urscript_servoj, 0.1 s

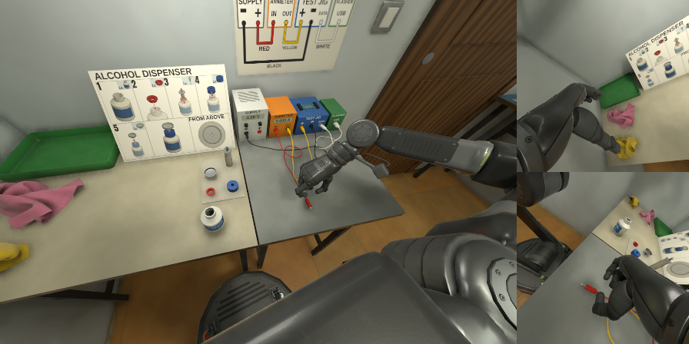R joints 107 92 -116 123 118 -62 -61, 283 -306 44, -10 1 -99, 14 99 0, 15, tips 18 25 106, 17 68 108, 7 43 74, -10 40 66, -21 39 59. L joints 122 52 -55 76 77 -115 20, 460 384 478, 0 0 -100, -100 0 0, 96, tips 15 12 123, 21 -106 124, 4 -106 125, -13 -107 122, -28 -104 102. Torso joints 249. Base. Head -24 48. Camera 102 -32 511, 55 -27 -79, -40 -92 3
servoj([1.8703, 1.6085, -2.0301, 2.1403, 2.0586, -1.0860, -1.0682]) # right
rq_move(214) # right
set_thumb([0.018, 0.025, 0.106]) # right
set_index([0.017, 0.068, 0.108]) # right
set_middle([0.007, 0.043, 0.074]) # right
set_ring([-0.010, 0.040, 0.066]) # right
set_little([-0.021, 0.039, 0.059]) # right
servoj([2.1284, 0.9134, -0.9598, 1.3320, 1.3443, -2.0056, 0.3409]) # left
rq_move(0) # left
set_thumb([0.015, 0.012, 0.123]) # left
set_index([0.021, -0.106, 0.124]) # left
set_middle([0.004, -0.106, 0.125]) # left
set_ring([-0.013, -0.107, 0.122]) # left
set_little([-0.028, -0.104, 0.102]) # left
set_torso([0.249])
set_base([0.000, 0.000, 0.0000])
set_head([-0.4137, 0.8376])

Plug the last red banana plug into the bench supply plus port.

servoj([1.8393, 1.6166, -2.0476, 2.1500, 2.0417, -1.0529, -1.0896]) # right
set_middle([0.006, 0.044, 0.074]) # right
set_ring([-0.010, 0.041, 0.066]) # right
servoj([2.1313, 0.9119, -0.9595, 1.3307, 1.3431, -2.0059, 0.3402]) # left
